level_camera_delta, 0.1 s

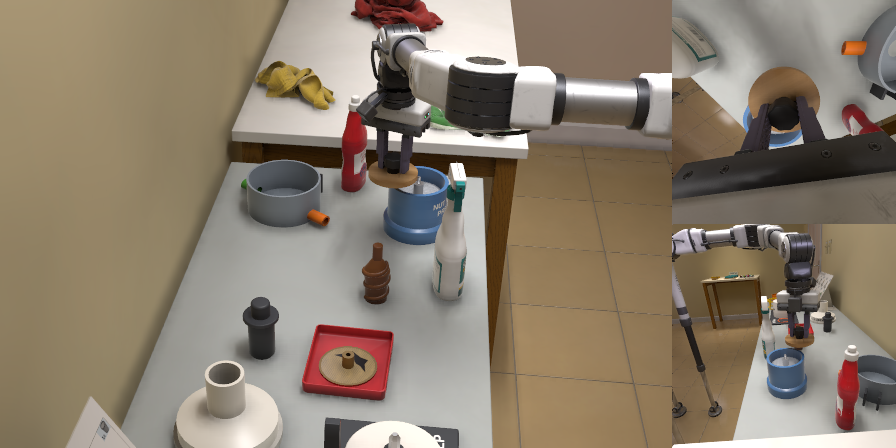R 111 833 1484, 0 100 -1, -89 1 45, 31. Base. Camera 989, 1 54 84, 100 -1 0

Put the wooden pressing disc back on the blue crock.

R537494526500484500469 B500500500
